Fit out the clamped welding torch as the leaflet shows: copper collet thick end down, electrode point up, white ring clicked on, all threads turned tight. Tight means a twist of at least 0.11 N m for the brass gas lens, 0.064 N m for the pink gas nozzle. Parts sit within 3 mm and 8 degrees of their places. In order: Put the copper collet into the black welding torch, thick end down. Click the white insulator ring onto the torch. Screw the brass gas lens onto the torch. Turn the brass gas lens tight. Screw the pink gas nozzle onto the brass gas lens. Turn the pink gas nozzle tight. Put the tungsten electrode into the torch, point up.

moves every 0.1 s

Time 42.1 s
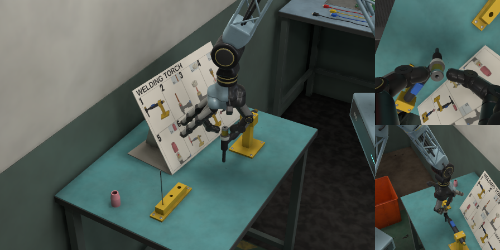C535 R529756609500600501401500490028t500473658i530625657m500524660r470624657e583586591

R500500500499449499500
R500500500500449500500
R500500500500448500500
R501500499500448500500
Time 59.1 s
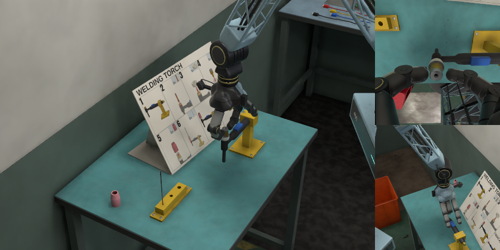C535 R529756610500600501548499588027t500473658i530623658m500524660r470624658e576590565

R499500500500449500500r500501499
R499500500500449500500
R499499500500448500500
R500499500500448499500
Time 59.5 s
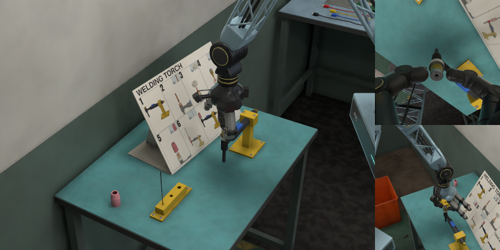C535 R529756610500600501472499596027t500473658i530624657m500524660r470624657e579588576

R500500500500449499500
R500500500499449500500
R500500500499449500500
R500500500500449500500
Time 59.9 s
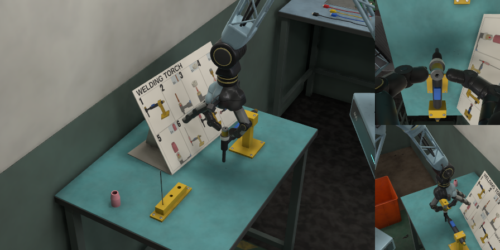C535 R529756609500600501412500548027t500473658i530624657m500524660r470624657e581586585

R500500499500448500500
R500500499500448500500
R500500500500449500500
R500500500500449499500
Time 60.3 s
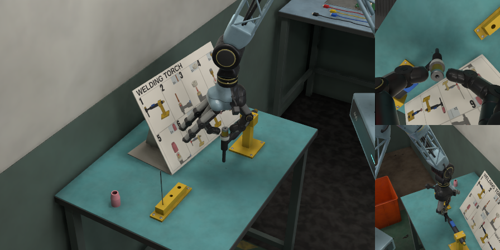C535 R529756609500600501404500471027t500473658i530624657m500524660r470624657e584586594

R501500500500449499500
R501500500500449500500
R501500500500448500500
R500500499500448500500
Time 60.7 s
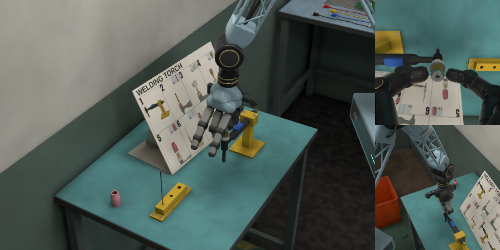C535 R529756609500600501445501416027t500473658i530624657m500524660r470624657e587586603

R500500499500449499500
R501500500500449499500
R501500501499449500500e506504521
R501500501499448500500
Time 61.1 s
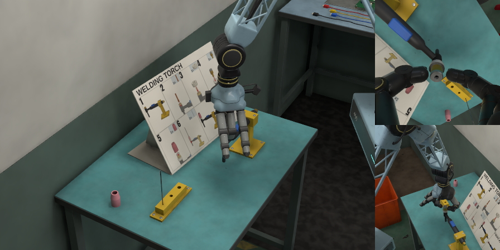C535 R529756609500600500530500405027t500473658i530624657m500524660r470624657e589588612

R500500500500448500500
R500500500500449500500
R500500500500449500500
R501500501500454500500
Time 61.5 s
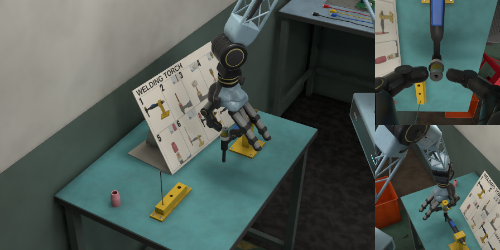C535 R529756609500600500588500453027t500473658i530624657m500524660r470624657e592590623

R501500501500462500500
R500500500500473500500
R500500500500482500500
R500500500500491500500
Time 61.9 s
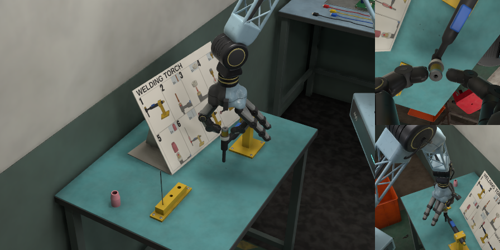C535 R530756609500600500599500489027t500473658i530624657m500524660r470624657e594593629

R500500500
R500500500500500500500
hold
R500500500t500501500
R500500500500501500500t500505500m500496500
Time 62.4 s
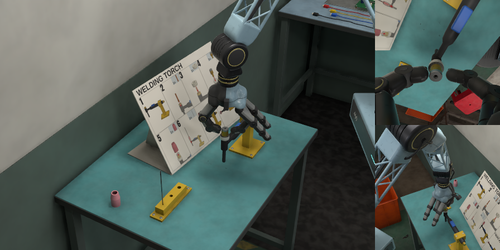C535 R530756609500600500599500490027t500474658i530624657m500524660r470624657e594593630

Rm500495500
R499500500500502500500
R500500500500503500500t500498500m500495500
R500500500500506500500m500495500
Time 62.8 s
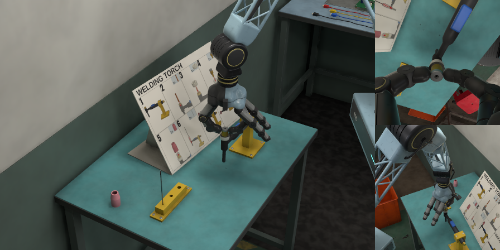C535 R529756609500600500599500486019t500476658i530624657m500518660r470624657e594593629

R500499500500510500500
R500499500500519500500t500502499m500498499
R500500499500529500500t500509496i500495504m500488493r500495504
R499500499500539500500t500515492i500493506m500479486r500493506
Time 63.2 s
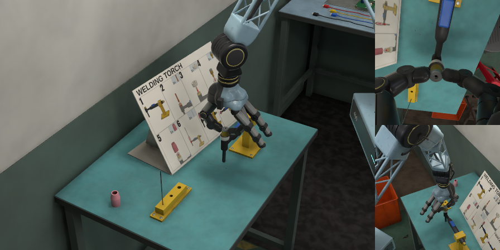C535 R530756609500600500591500460017t500476657i530624658m500517660r470624658e593591625

R499500499500547500500t500516491i500492506m500476484r500492506
R499499499500550500500t500516492i500492506m500476485r500492506
R499499500500551500500i500492506r500492506
R499499500500551500500i500492505r500492505
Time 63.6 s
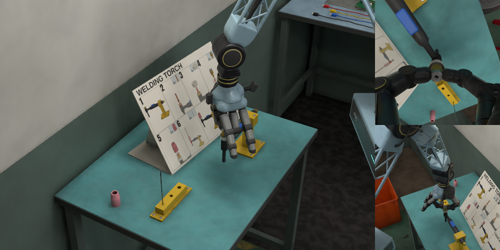C535 R529756609500600500531500405013t500479657i530613666m500516659r470613666e590589616

R499499500500551500500i500492505m500475485r500492505
R499499500500551500500i500492505r500492505
R499499500501551500500i500492505r500492505
R499499501501550500500i500492504r500492505
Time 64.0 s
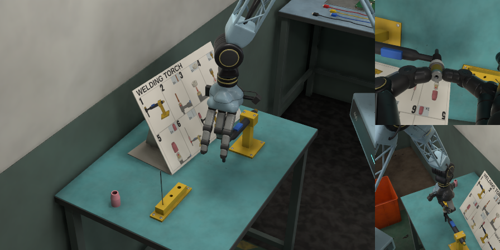C535 R529756609500600500456500410013t500479657i530603672m500516659r470603672e587587606

R499500501500550500500i500492504r500491504
R499500501500551500500i500493504r500493503
R499500501501551500500
R500500501501550499500
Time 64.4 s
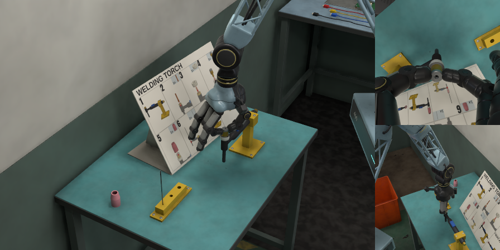C535 R529756609499600500406500467013t500479657i530596676m500516659r470595676e585586597

R500499502500550499500
R500500502500551500500
R501500502500551500500
R501500502500551500500
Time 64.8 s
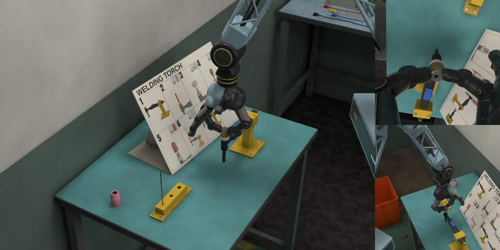C535 R528756609499600500409500542013t500479657i530595677m500516659r470595676e582586588

R501500501500551499500
R501500501500551499500
R502500501500550500500
R502500501500550500500
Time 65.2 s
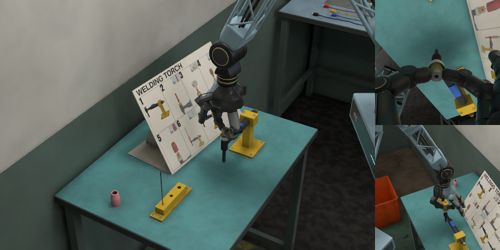C535 R529756610499600500465499594013t500479657i530595677m500516659r470595676e579587579

R502500501499551500500
R502500500499551500500
R502500500500550499500
R502500500500550499500
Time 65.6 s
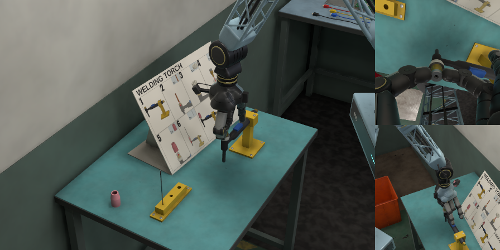C535 R529756610500600500531500595013t500479657i530595677m500516659r470595676e576589569

R502500499500551500500
R502500499500551500500
R501500499500550500500
R501500499500541500500
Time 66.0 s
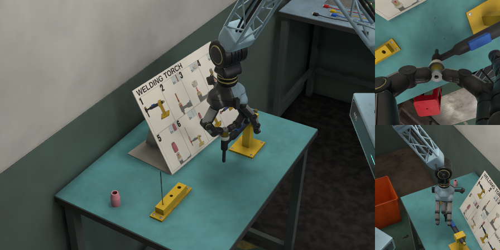C535 R529756610500600500589499546013t500479657i530595677m500516659r470595676e573593558

R501500499500531501500
R501500499500525501500
R501500499500524500500
R500500499500524500500
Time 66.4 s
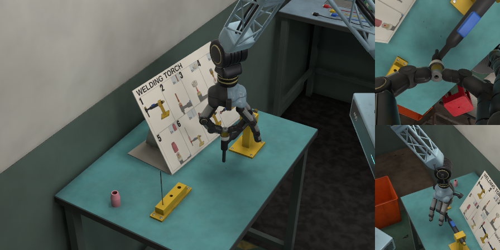C535 R529756610500600500600500500013t500479657i530595677m500516659r470595676e571596552

R500500499500524500500
R500500499500524500500
R500500499500524501500
R500500498500519501500
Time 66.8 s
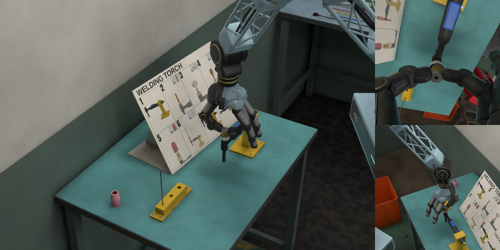C535 R530756610500600500594500465013t500479657i530595677m500516660r470595676e569599547

R499500497500512501500
R499500497500509500500
R499500497500508500500
R498500496500508500500
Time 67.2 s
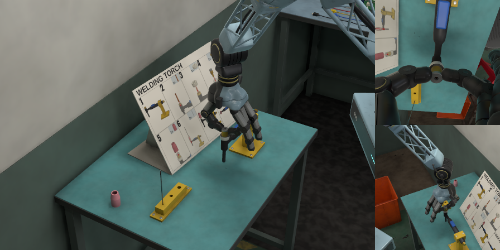C535 R530756610500600500588500452013t500479657i530595677m500516660r470595676e569600545

R498500496500508501500e499504492
R498500497500508501500e499504492
R498500497500508500500
R498500497500506500500
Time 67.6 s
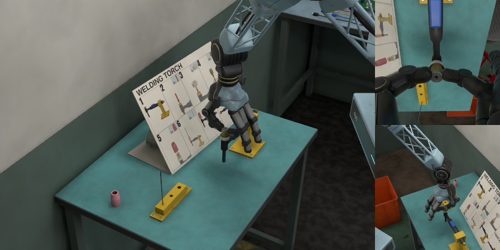C535 R530756610500600499582500443013t500479657i530595677m500516660r470595676e568602542

R499500498501502500500
hold
hold
R499500498500501500500
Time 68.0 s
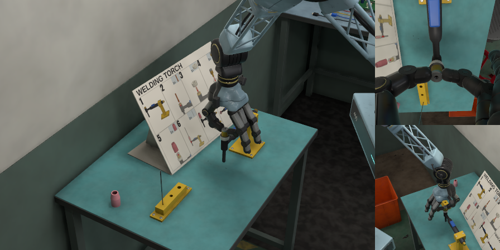C535 R530756609500600500581500441013t500479657i530595677m500516660r470595676e568602541

R499500498500503500500
R498500497500505500500
R498500497500508500500
R498500497500512500500
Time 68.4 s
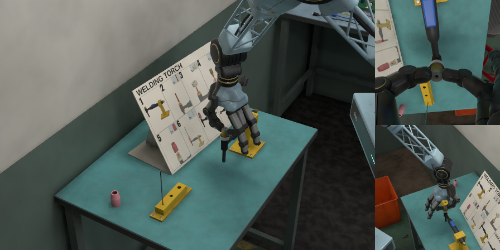C535 R529756609500600500576499435013t500479657i530595677m500516660r470595676e567603540

R499501497501514501500
R499501498501511501500
R499500498500506500500
R498501498500504500500
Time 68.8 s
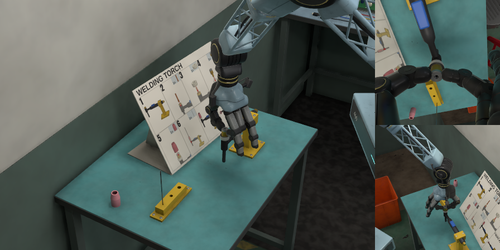C535 R529756609500600499564499423014t500479657i530595677m500516660r470595676e567604538

R500500500500499500500
hold
hold
hold
hold
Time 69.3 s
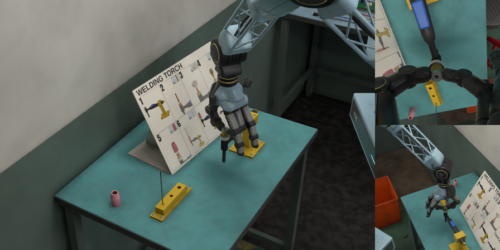C535 R529756609501600499565499424014t500479657i530595677m500516660r470595676e566604538

Rt500511494m500481489
R500500500501499501500t500503498m500494497
Rt500499500m500499500
Rm500501500
Rt500499500
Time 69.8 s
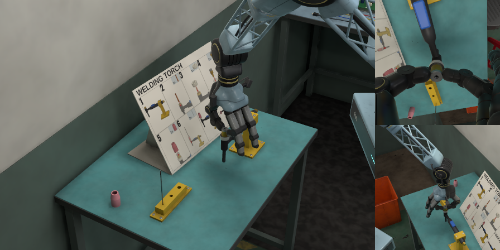C535 R529756609500600500566500425018t500477657i530595677m500518660r470595676e567604538

Rm500501500
Rt500497500m500503500
Rt500493500i500511494m500509500r500511495
Rt500491500i500517491m500510499r500520489
Rt500495500i500517490m500506499r500520488
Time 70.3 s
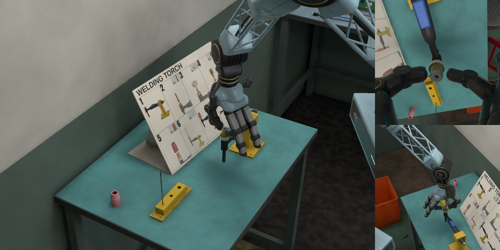C535 R529756609500600500566500425030t500472657i530604672m500525660r470605671e567604538

Rt500500501i500516489m500502500r500516489
R500498500t500500501i500512491m500501500r500511491
R500495500t500498500i500511491m500504500r500508493
R500491500t500497500
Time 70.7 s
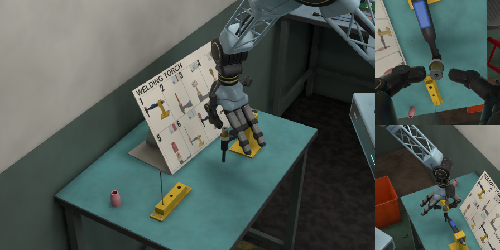C535 R529755609500600500566500425035t500470658i530621660m500528660r470622659e568603538

R500486500
R497482499i500502498
R492479496500499500500r500501499
R484482490500496499500
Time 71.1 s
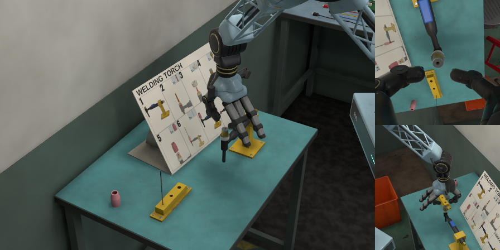C535 R527747608499600500567500425040t500467658i530624657m500531660r470624657e572600536

R474488485500493499500
R465495481500487499500
R460500479500479500500
R460505479499472500500
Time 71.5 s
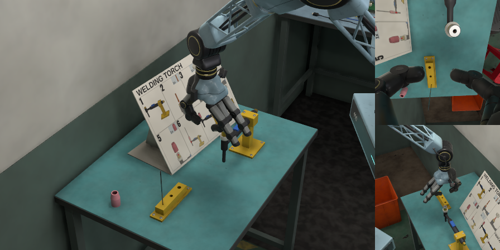C535 R514745601501600500580499440040t500467658i530625657m500531660r470625657e571602533

R463508480499467500500
R466511482499463500500
R468512484499461500500
R471512486500460500500
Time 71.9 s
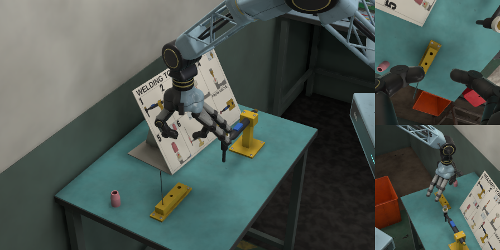C535 R497750592503600500600497498040t500467658i530625657m500531660r470625657e565606536

R473513487500460500500
R474514487500460500500
R474514489499460500500e487510510
R475515489499460500500e487510510
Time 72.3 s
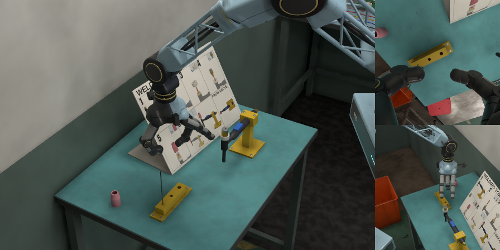C535 R486756587504600502583496556040t500467658i530625657m500531660r470625657e559611540

R476516489500460500500
R475517489500460501500
R473518489500461501500
R471519489500462501500
